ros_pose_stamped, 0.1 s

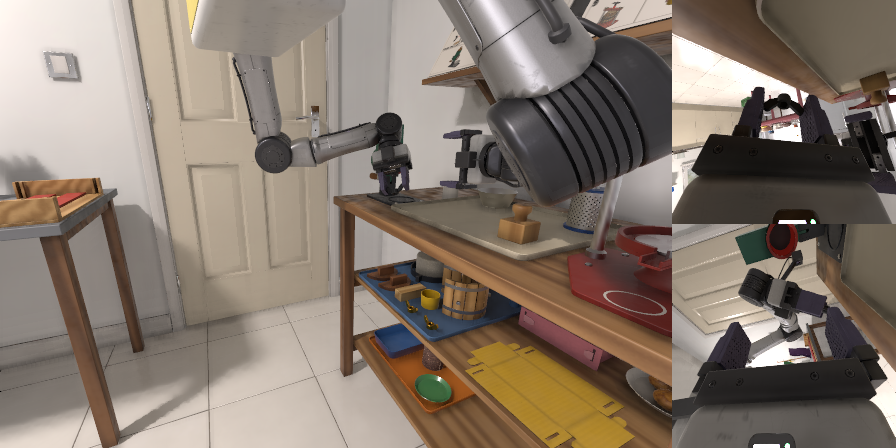R 409 -62 892, 5 100 -8, -5 -8 -100, 94. L 354 66 818, -25 -54 -80, 64 -71 28, 45. Base. Camera -150 -565 953, 44 85 -29, 89 -46 0
right_pose: {position: {x: 0.4094, y: -0.0622, z: 0.8923}, orientation: {x: -0.734, y: 0.036, z: -0.003, w: 0.679}}
right_gripper: {position: 0.0938}
left_pose: {position: {x: 0.3535, y: 0.0658, z: 0.8183}, orientation: {x: 0.900, y: 0.303, z: -0.216, w: 0.226}}
left_gripper: {position: 0.0454}
base: {forward: 0.0000, left: 0.0000, turn_left: 0.000}

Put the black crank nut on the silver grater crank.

right_pose: {position: {x: 0.4091, y: -0.0620, z: 0.8922}, orientation: {x: -0.734, y: 0.037, z: -0.003, w: 0.678}}
left_pose: {position: {x: 0.3116, y: 0.0903, z: 0.8257}, orientation: {x: 0.821, y: 0.386, z: -0.306, w: 0.290}}
left_gripper: {position: 0.0356}
base: {forward: 0.0000, left: 0.0002, turn_left: 0.000}
